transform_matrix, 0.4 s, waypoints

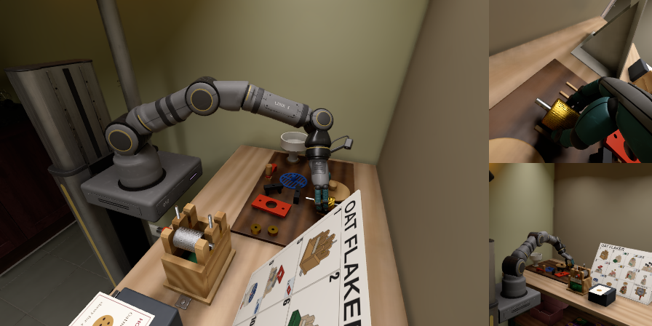R 631 54 44, 21 0 -98, -1 -100 0, 32, tips 12 16 104, 18 61 105, 3 61 105. Base. Camera 606 -464 453, -31 80 -51, 94 35 -2
matrix: 0.977 -0.012 0.214 0.631 -0.012 -1.000 0.001 0.054 0.214 -0.004 -0.977 0.044; gripper: 0.032; thumb: 0.012 0.016 0.104; index: 0.018 0.061 0.105; middle: 0.003 0.061 0.105
base: 0.000 0.000 0.000

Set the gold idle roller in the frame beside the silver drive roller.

matrix: 0.977 -0.013 0.215 0.631 -0.013 -1.000 0.001 0.054 0.215 -0.003 -0.977 0.058; gripper: 0.017; thumb: 0.015 0.041 0.098; index: 0.017 0.044 0.100; middle: 0.003 0.052 0.102
